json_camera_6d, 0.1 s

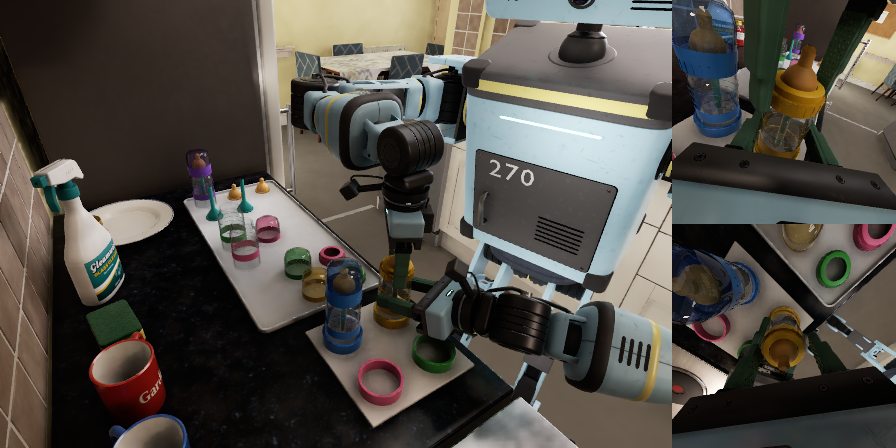R 102 72 652, 0 85 52, 4 -52 85, 66. L 101 117 679, -74 -10 66, 64 -40 65, 55. Base. Camera 516, 1 -86 -52
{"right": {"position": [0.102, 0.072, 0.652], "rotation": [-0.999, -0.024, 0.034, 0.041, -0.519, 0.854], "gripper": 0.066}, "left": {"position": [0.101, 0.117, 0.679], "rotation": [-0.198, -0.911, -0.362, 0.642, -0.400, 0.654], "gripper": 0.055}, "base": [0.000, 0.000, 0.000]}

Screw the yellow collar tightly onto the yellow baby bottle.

{"right": {"position": [0.102, 0.072, 0.652], "rotation": [-0.999, -0.026, 0.034, 0.042, -0.518, 0.854], "gripper": 0.050}, "left": {"position": [0.101, 0.117, 0.680], "rotation": [-0.198, -0.911, -0.362, 0.642, -0.400, 0.654], "gripper": 0.050}, "base": [0.000, 0.000, 0.000]}
